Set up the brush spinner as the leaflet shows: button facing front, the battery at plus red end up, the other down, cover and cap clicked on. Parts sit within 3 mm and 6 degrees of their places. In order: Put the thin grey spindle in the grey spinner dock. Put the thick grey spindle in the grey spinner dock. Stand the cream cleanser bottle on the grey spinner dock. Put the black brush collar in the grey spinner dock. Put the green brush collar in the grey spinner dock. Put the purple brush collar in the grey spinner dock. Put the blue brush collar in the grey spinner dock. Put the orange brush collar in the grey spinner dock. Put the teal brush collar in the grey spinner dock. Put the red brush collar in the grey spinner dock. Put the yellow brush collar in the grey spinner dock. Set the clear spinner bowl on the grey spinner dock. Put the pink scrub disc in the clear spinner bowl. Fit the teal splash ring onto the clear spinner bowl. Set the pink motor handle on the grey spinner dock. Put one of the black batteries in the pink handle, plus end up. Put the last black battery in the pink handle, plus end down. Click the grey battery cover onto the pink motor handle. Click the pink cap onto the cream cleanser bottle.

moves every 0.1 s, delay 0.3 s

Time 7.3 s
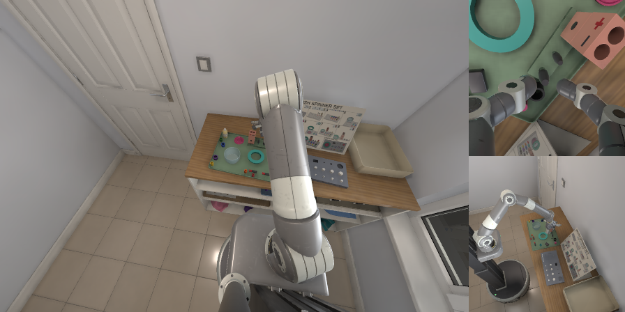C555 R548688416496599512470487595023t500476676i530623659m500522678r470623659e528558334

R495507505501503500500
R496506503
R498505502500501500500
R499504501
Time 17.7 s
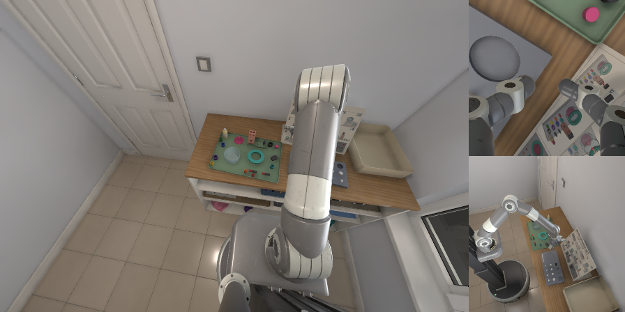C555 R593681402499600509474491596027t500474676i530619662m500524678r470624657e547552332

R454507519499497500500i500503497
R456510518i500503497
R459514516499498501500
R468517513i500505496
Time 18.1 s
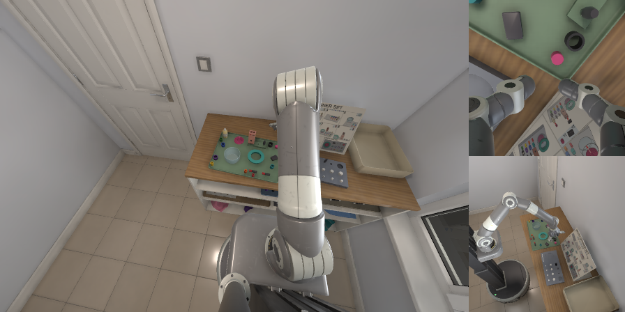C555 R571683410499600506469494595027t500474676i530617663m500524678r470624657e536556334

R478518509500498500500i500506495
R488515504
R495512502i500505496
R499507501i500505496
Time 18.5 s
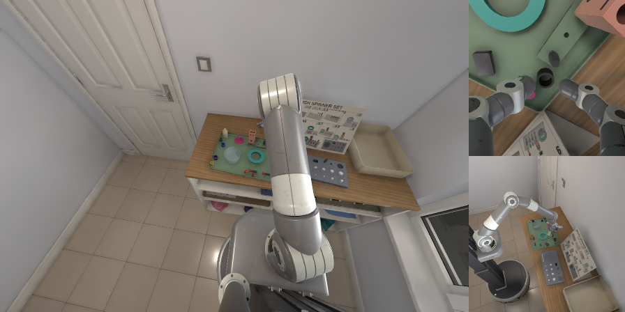C555 R554691417498600504467495594027t500474676i530618663m500524678r470624657e530563338

Ri500505496
Ri500504497
hold
hold
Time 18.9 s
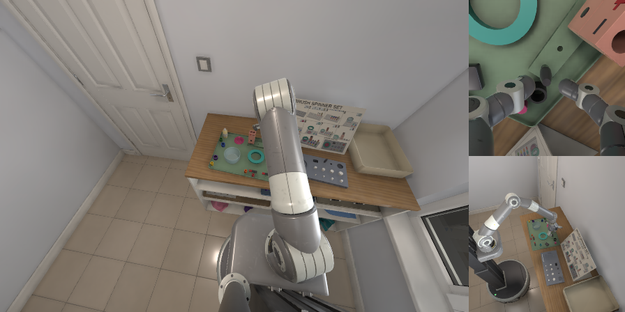C555 R553694418498600505466495594027t500474676i530622660m500524678r470624657e529565339

R500503500
R500506500
R501509500e497507504
R501512500
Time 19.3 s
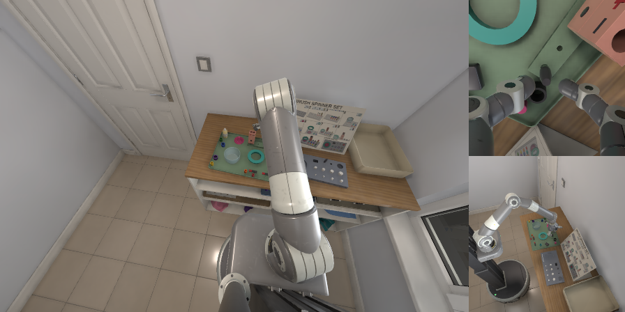C555 R553694418498600505466495594027t500474676i530624658m500524678r470624657e529565340

R500512500
R500509500t500504500m500496500
R500506500t500505500
R500504500t500505500m500496500
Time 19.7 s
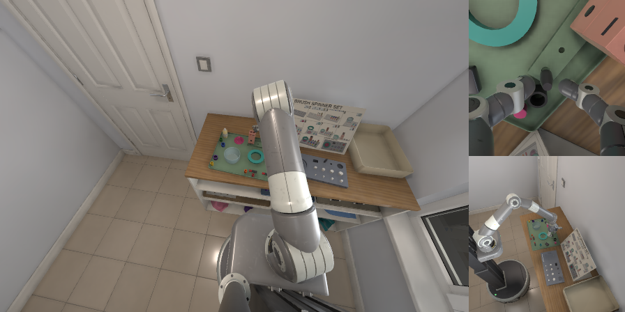C555 R553699418498600505466495594027t500474676i530624658m500524678r470624657e529568341

R500502500t500505500m500496500
R500501500t500505500m500496500
Rt500505500m500496500
Rt500502500m500499500
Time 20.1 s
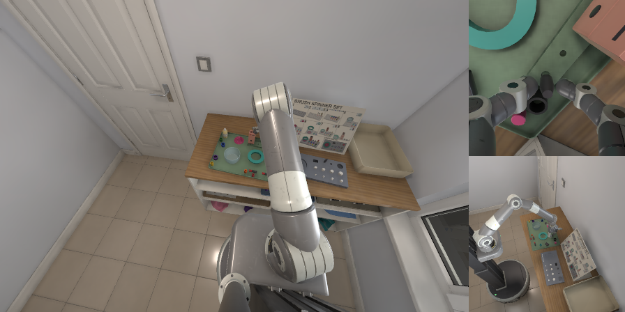C555 R553701418498600505466495594019t500478676i530624658m500520678r470624657e529570342

Rt500503499i500500499m500495498r500499501
Rt500506497i500497503m500489496r500493506
R500499500t500509496i500493506m500485494
R500493500i500492507r500492506
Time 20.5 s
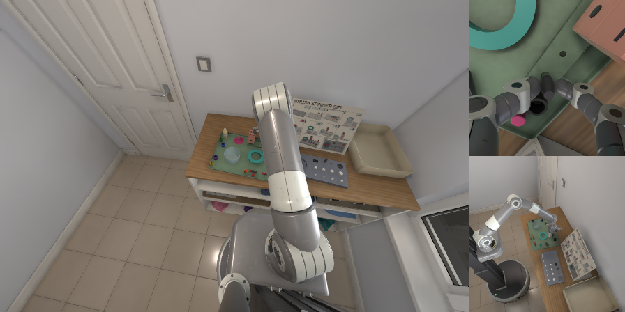C555 R553701418498600505466495594014t500481676i530624658m500519678r470624657e529570342

R501486499t500509497i500491507m500485495r500492506
R504479498i500492506r500492506
R510474496i500495503r500492505
R522472492500499500500i500497502r500492505
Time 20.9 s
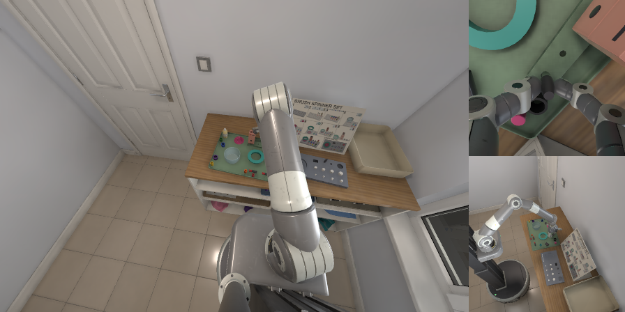C555 R553699418498600505466495594012t500482675i530616665m500517678r470616664e529568341

R534474487r500492505
R543478483m500486494r500492505
R547482481500499501500r500492505
R549486481500498501500e524489493
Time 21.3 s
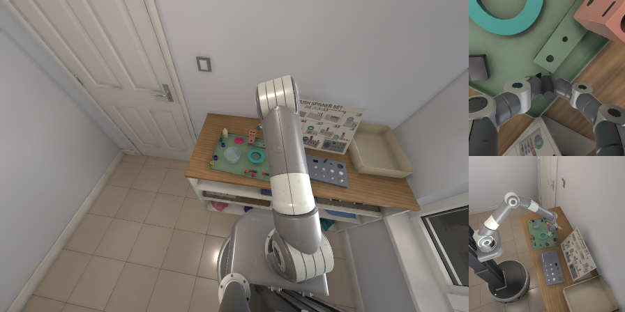C555 R560688415499600506465494594011t500482676i530606672m500517678r470607670e534559336

R550489481
R550491481500499500500
R550492481
R551494480500499500500
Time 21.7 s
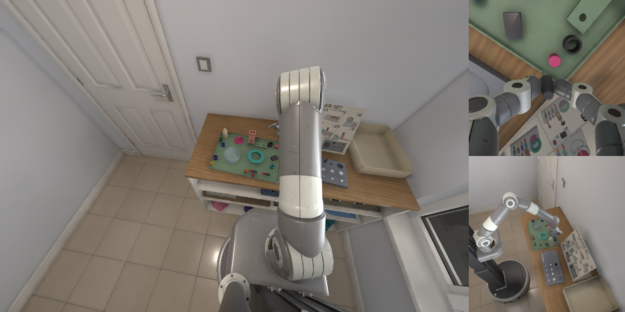C555 R581681407497600506464493593011t500482676i530606672m500517678r470599675e545553333

R551496480500498500500
R550499481
R550501481500499499500e525505499
R550503481500499499500e526507499
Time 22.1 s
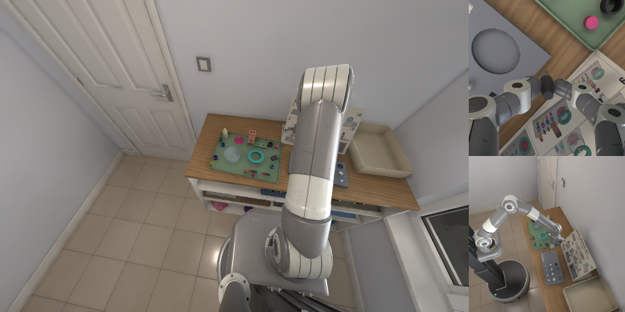C555 R604677398497600507462493592011t500482676i530606672m500517678r470598675e558551330

R550504480500499500500e530508498
R551508480501499500500e531511499
R550512481501498500500
R545517483
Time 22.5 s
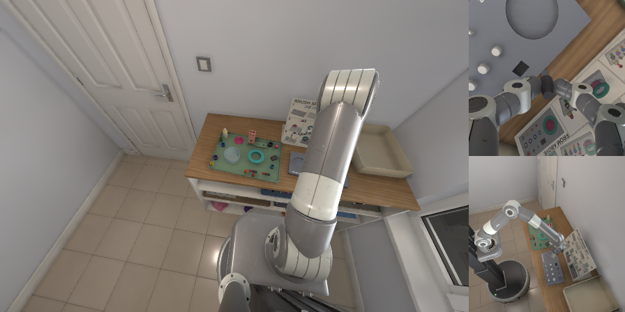C555 R626678390497600506460493591011t500482676i530606672m500517678r470598675e571554329

R540522485
R530526489
R518526493501499499500
R508521496
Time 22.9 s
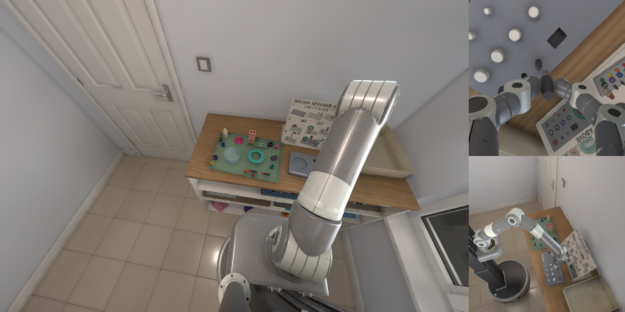C555 R647684382496600507458492590011t500482676i530606672m500517678r470598675e585562329

R502514499
R500507500
R500502500500500500500
hold
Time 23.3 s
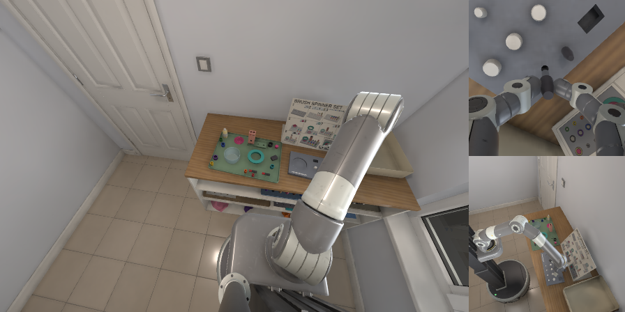C555 R655695379496600507457492590011t500482676i530606672m500517678r470598675e590568330

hold
hold
R500501501
R500502501499500499500
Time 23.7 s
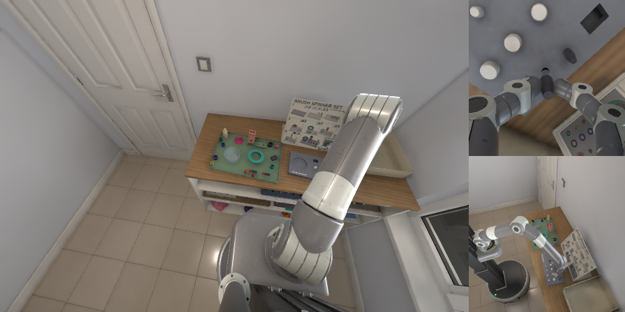C555 R655696379496600507457492590011t500482676i530606672m500517678r470598675e591568330

R500502501
R499502501
R499503500
R500505500
R500506500
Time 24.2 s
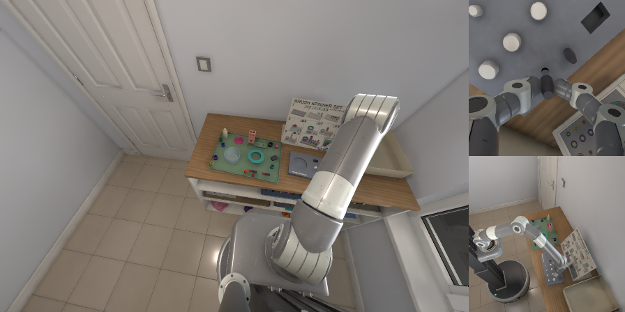C555 R655697380497600507457493590011t500482676i530606672m500517678r470598675e590569331

R500505500
R500504500
R500505500
R500506500
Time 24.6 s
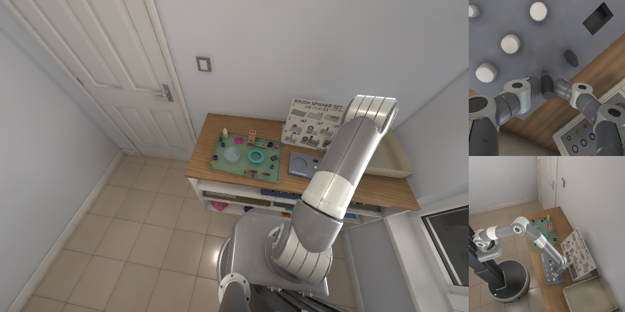C555 R655699380497600506457493590011t500482676i530606672m500517678r470598675e591571332

R500505500
hold
hold
Rt500507497i500501499m500490496
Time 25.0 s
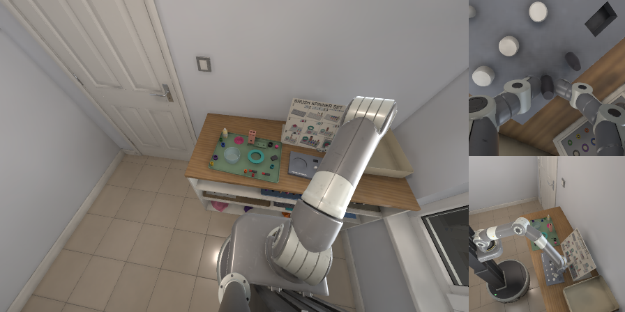C555 R655702380497600506457493590011t500482676i530606672m500516678r470598675e591572332

Rt500502499i500501500m500496499
Rt500499500m500501500
Rt500498500i500502499m500502500
R500501500t500497500m500503500
Rt500496500i500499501m500504500
Rt500496500i500499500
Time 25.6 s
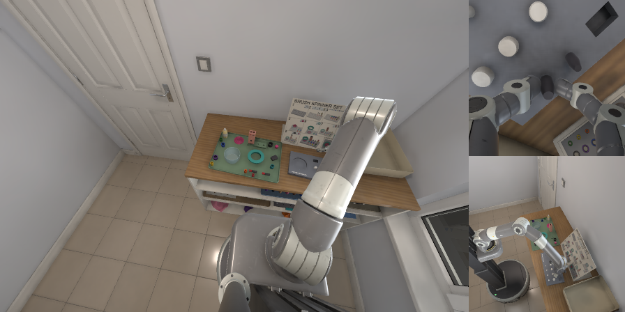C555 R655701380497600507457493590014t500481676i530605672m500518678r470598675e592572332

Ri500507495m500502500r500511494
Rt500498500r500518488
Ri500517487r500518488
Ri500513491r500515489
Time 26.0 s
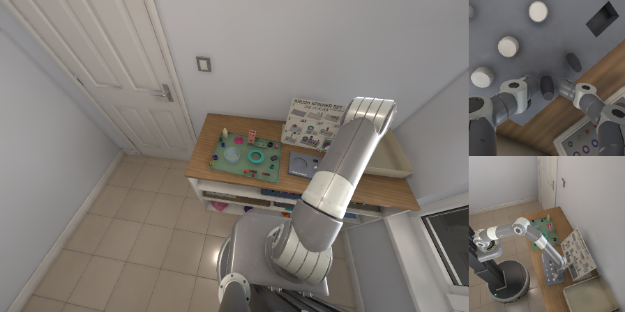C555 R655702380497600507457493590021t500477676i530604673m500522678r470598675e592572332

Rr500511491
Ri500505496r500507494
Ri500507494r500503497
Ri500506495
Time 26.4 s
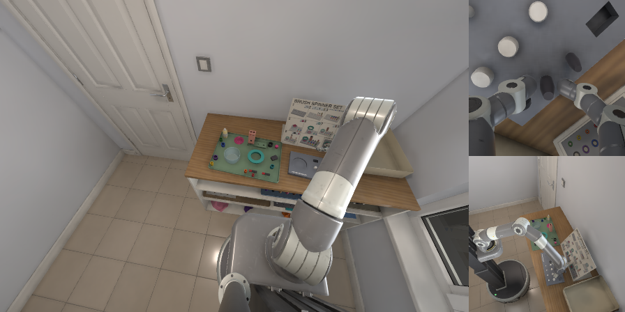C555 R655702380497600507457493590023t500476676i530616665m500522678r470619662e592572332

R500499499r500505496
R500494499e497497500
R500487500t500496500i500501499m500504500e495494499
R499481500t500489500m500511500e494490497
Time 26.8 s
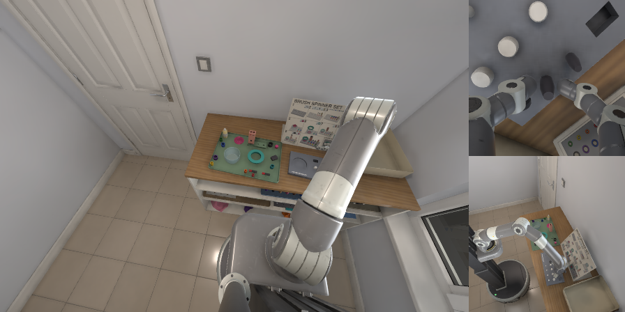C555 R655702380497600507457493590023t500476676i530623658m500522678r470621661e592572332

R497477501e493487496
R490478504e489486497
R481482507e484486499
R470484511e478485501
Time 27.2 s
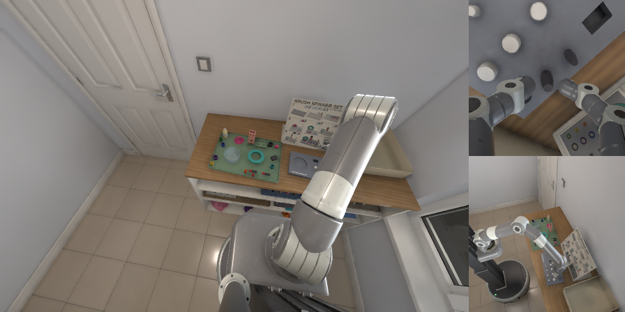C555 R654695380497600507457493590034t500471676i530624658m500528678r470625657e589567331

R462484514i500502498e473484502
R456485516
R453486517499499500500
R452488517
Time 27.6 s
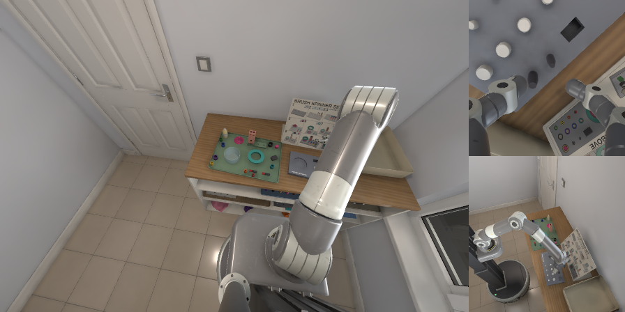C555 R642686384497600507457493590045t500465676i530623658m500533678r470625657e579560330

R452489518
R452490518
R451490518
R451491518e470495501
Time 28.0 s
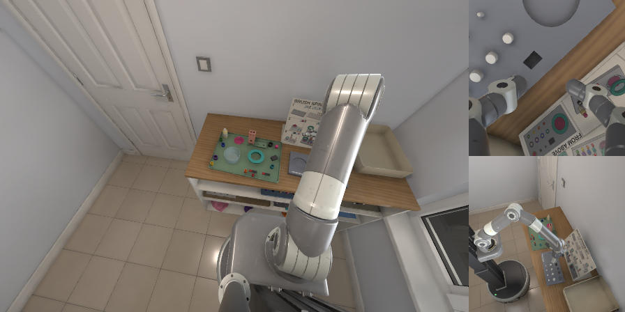C555 R623681391498600506456493590045t500465676i530623659m500533678r470625657e566554330

R451491518
R451493517499499500500
R452493517
R451493518
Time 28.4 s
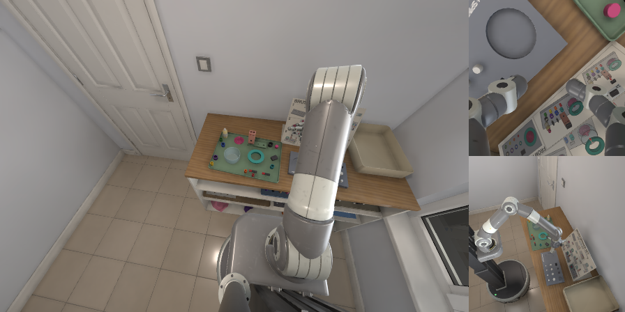C555 R599676400498600506456493590045t500465676i530623659m500533678r470625657e553551330

R450494518
R451495518
R451495519e474506503
R451496518499499500500
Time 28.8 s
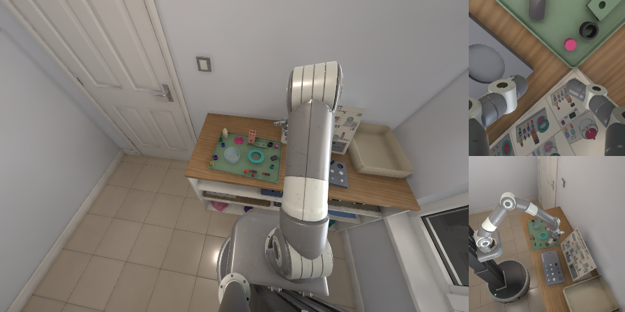C555 R579674406498600505456494590045t500465676i530623659m500533678r470625657e542550329

R451497518
R451498518
R451498518
R450500518
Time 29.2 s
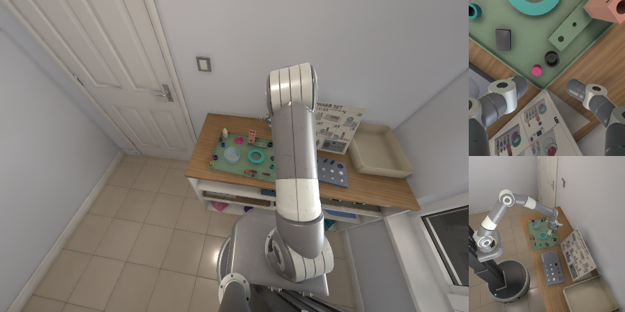C555 R555671415498600504455495589045t500465676i530623659m500533678r470625657e531553331

R451501518
R451502518e477518507
R451503518
R451505518500499500500
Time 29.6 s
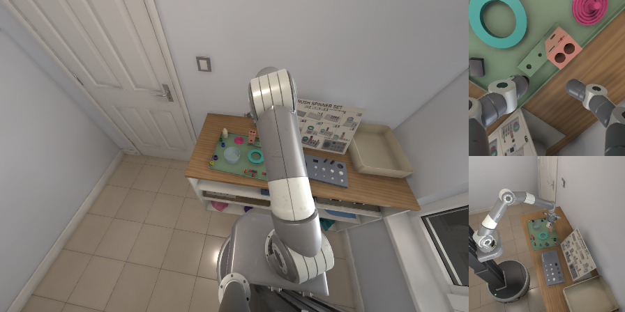C555 R535671422498600504455496589045t500465676i530623659m500533678r470625657e522558333

R452507518
R452511518
R453514517
R457519515
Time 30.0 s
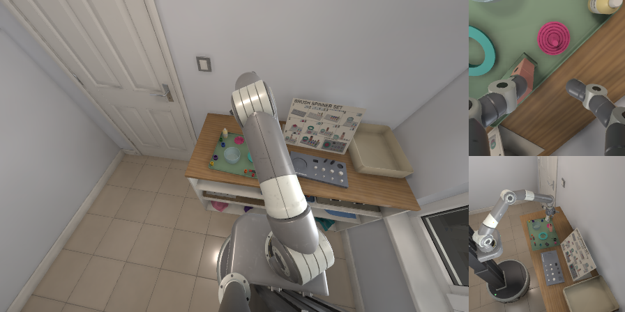C555 R510673431499600503455496589045t500465676i530623659m500533678r470625657e513569337

R463523514
R473526511
R483525507500500501500
R493520503
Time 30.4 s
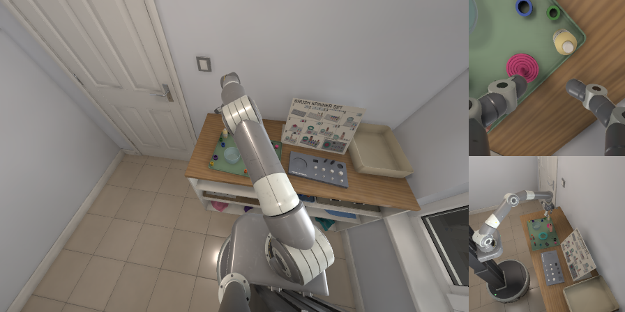C555 R493680437499600503455497589045t500465676i530623659m500533678r470625657e507585342

R498514501
R500507500
hold
hold
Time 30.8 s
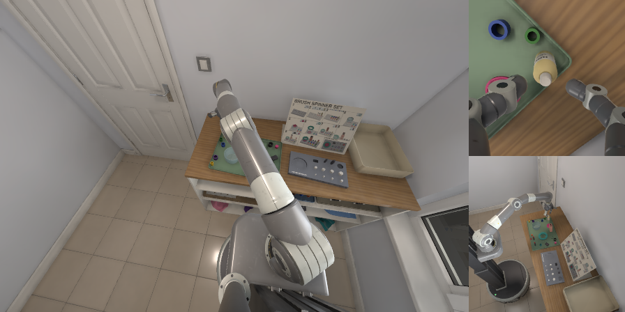C555 R486691440498600503455497589045t500465676i530623659m500533678r470625657e506595345

hold
R500503500
R500506500
R501510499
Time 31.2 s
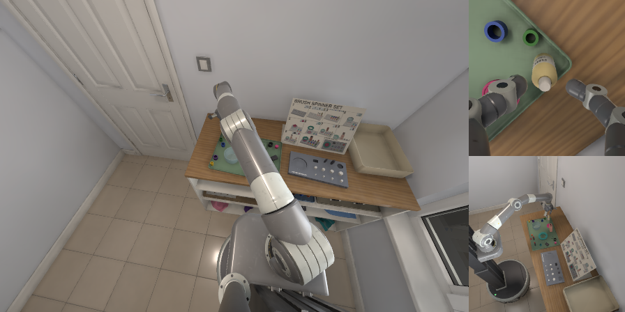C555 R486691440498600503455496589045t500465676i530623659m500533678r470625657e506595345

R501511499
R501511499
R500510500500499500500t500505500i500502498m500496500
R500507500m500495500
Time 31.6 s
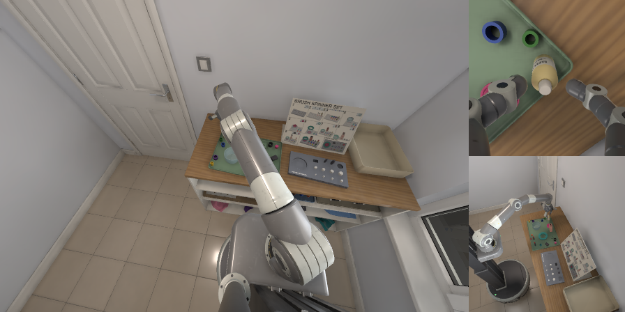C555 R486695440498600503455496589045t500465676i530623659m500533678r470625657e506596345

R500504500t500505500m500495500
R500502500t500505500m500495500
Rt500505500m500495500
Rt500505500m500495500
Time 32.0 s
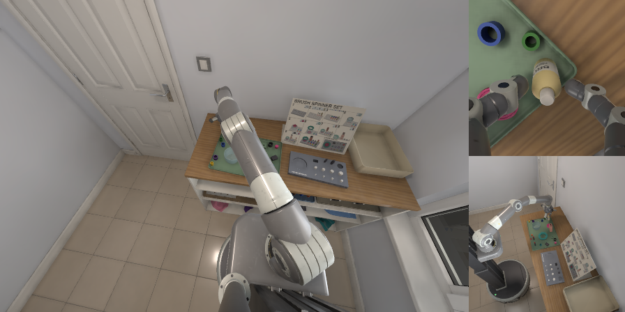C555 R486698440498600503454497589038t500468676i530622659m500529678r470625657e506598346

Rt500501500m500499500
Rt500505498i500502498m500493497r500498502
Rt500510497i500498502m500485495r500494505
R500499500t500514495i500494505m500479492r500493506
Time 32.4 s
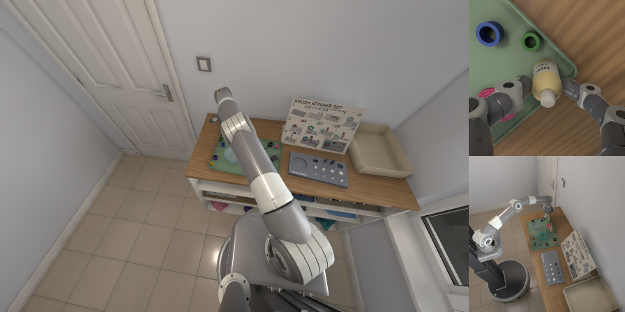C555 R486699440498600503454496589031t500472676i530622660m500526679r470625657e506598346

R500494499i500492507r500492506
R500486499t500514495i500491506m500480493r500492506
R503477499i500493505r500492506
R508470498i500493504r500492505e498480494
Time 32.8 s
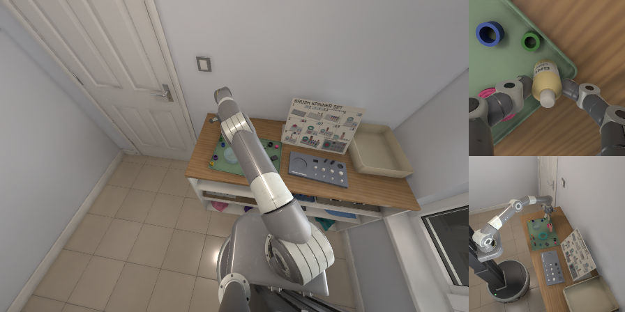C555 R486698440498600503454496589028t500473676i530616664m500524677r470619662e506598345

R516464494t500513496i500492505r500492505
R524461491r500492505
R534462488i500493504r500492505
R540468486r500492505
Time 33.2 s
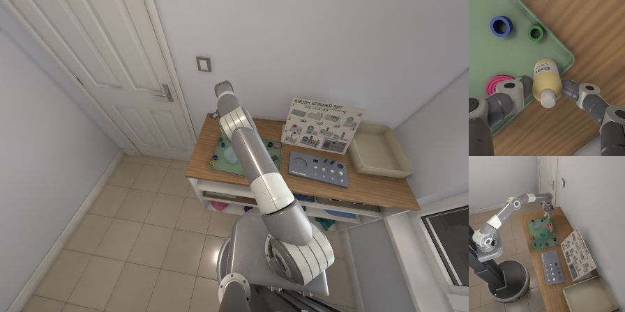C555 R490686438498600503454496589028t500474675i530607670m500525678r470609669e506588342

R544473484i500496502r500493504
R546477484
R548480483i500497501
R549483483
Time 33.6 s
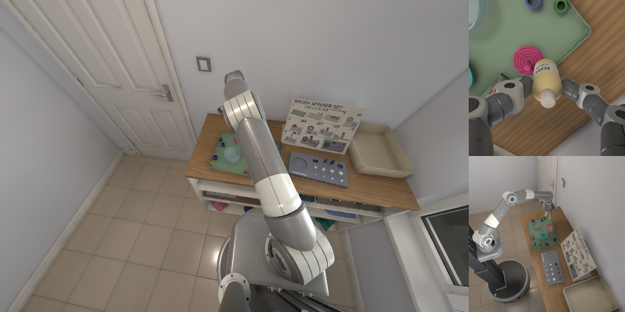C555 R507671432498600504454495588028t500474675i530600674m500525678r470600674e512569336

R549486483
R550489482i500497501r500499500e517482490
R550491482499499499500e516484491
R549492482e519485492
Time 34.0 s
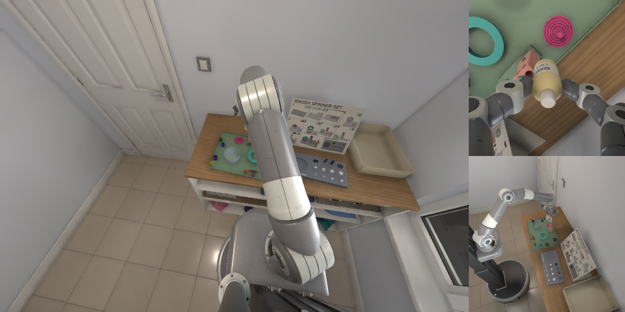C555 R528663425498600504454496588028t500474675i530597675m500525678r470598675e521557331

R550493482r500498501e520486493
R551495482500500500500e520489494
R550496483
R550497482
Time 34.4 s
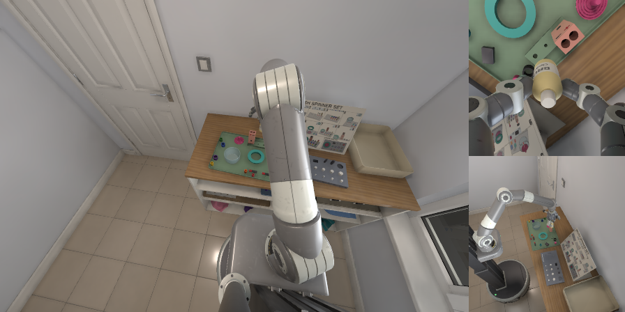C555 R550660417498600503453496588028t500474675i530595676m500525678r470597676e529550327

R550498482
R550500482
R550501482
R550501482
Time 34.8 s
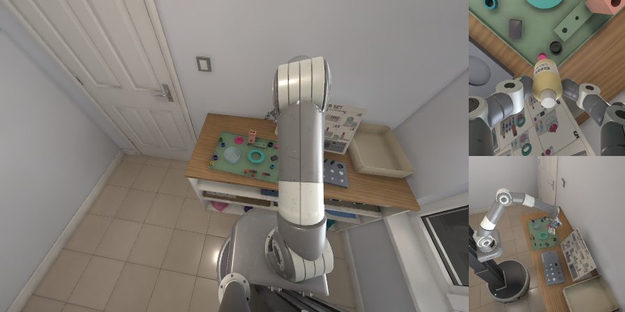C555 R573658409498600504453496588028t500474675i530595676m500525678r470595676e539546325

R550503482e521501501
R551504482e521503503
R550506482500499499500e523504502
R550506482e525506502
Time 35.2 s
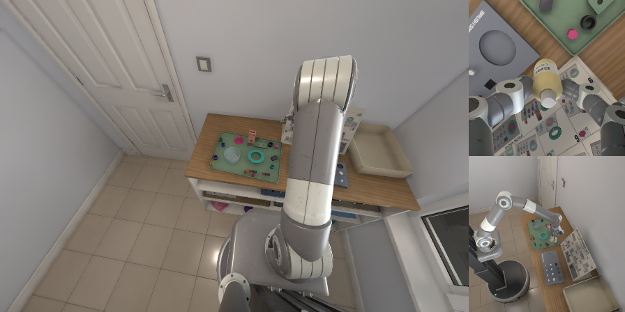C555 R595659401498600504453496588028t500474675i530595676m500525678r470595677e549545325

R550507482e526508503
R549509482500500500500e527509504
R549511483e528511504
R549512483e529513503
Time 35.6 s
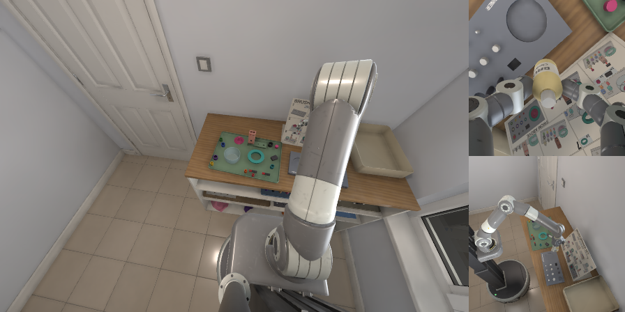C555 R618662394498600504452496587028t500474675i530595676m500525678r470595677e561548326

R548514483e529515503
R548517482e530517503
R547520483e531519503
R545522484e532521502
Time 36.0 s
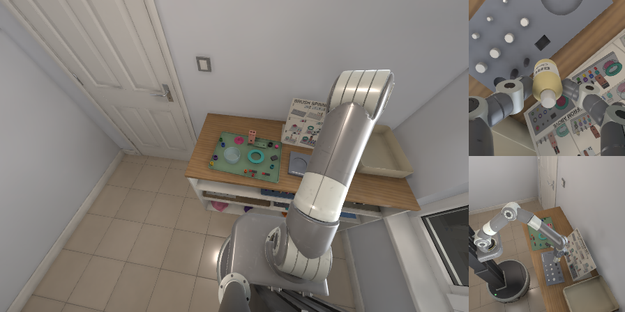C555 R640668386498600503452496587028t500474675i530595676m500525678r470595677e574554327

R540526486e530523502
R534530488501499499500e527524502
R524530491e522521502
R514528494e514517503
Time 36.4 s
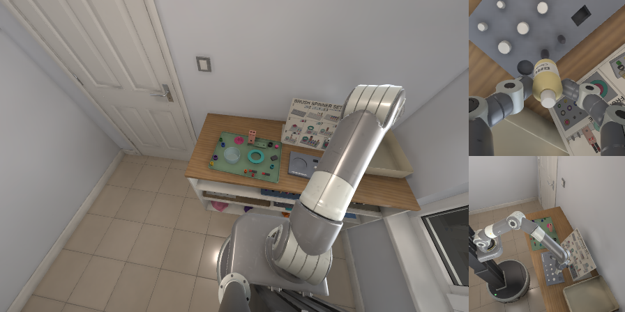C555 R660678379498600503452496587028t500474675i530595676m500525678r470595677e588564329

R506521498
R502514500
R500507500
R499502500500500500500
